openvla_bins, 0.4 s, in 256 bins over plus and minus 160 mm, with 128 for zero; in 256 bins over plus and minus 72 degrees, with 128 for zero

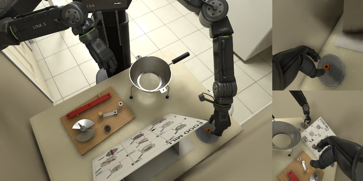R -105 -97 679, 1 47 88, 71 62 -34, 36, tips 13 15 104, 20 63 105, 5 63 105, -8 34 56, -18 33 50. L 337 162 807, 1 47 88, -11 -88 47, 31, tips 12 -17 104, 20 -61 105, 5 -61 105, -8 -34 56, -17 -33 50. Base. Camera 857, -1 -47 -88

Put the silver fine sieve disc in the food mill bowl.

128 128 128 128 128 128 113 128 128 128 128 128 128 128 128 128 128 128 128 128 128 128 128 129 128 128 128 128 98 128 128 128 128 128 128 128 128 128 128 128 128 128 128 128 128 128 128
